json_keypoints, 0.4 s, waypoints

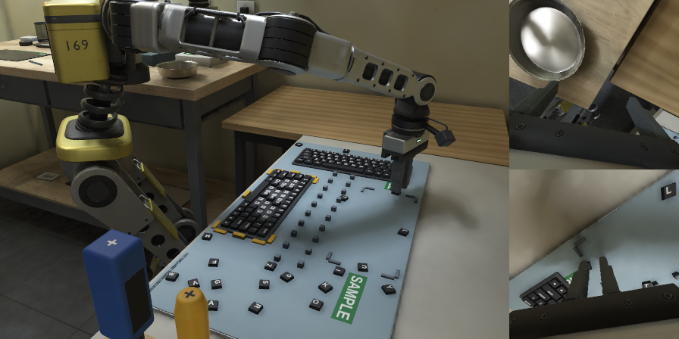R 542 -415 41, 0 0 -100, -90 -45 0, 18. L 278 316 236, 0 0 -100, 87 -50 0, 110. Base. Camera -3 -1069 452, 29 86 -43, 95 -32 0
{"right": {"points": [541.9, -414.9, 160.7, 559.1, -406.8, 40.7, 524.6, -423.9, 40.8]}, "left": {"points": [278.5, 315.4, 355.8, 334.7, 283.3, 235.6, 221.8, 347.8, 236.0]}, "base": [0.0, 0.0, 0.000]}

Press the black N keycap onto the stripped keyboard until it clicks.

{"right": {"points": [552.2, -397.8, 156.2, 569.0, -389.0, 36.2, 535.3, -407.7, 36.3]}, "left": {"points": [278.6, 315.6, 355.7, 334.7, 283.4, 235.5, 221.9, 347.9, 235.9]}}
